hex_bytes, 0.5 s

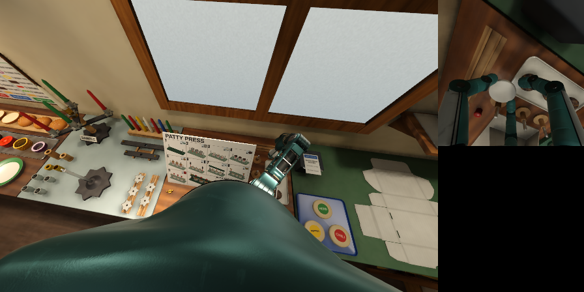R 325 727 376, 0 100 0, -13 0 -99, 47, tips 0 -36 152, 20 12 149, -32 18 152. Base. Camera 797, 0 86 51, 100 0 0

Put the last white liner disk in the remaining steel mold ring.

800800800800800800C7D8008008008008008008008008004F5800800
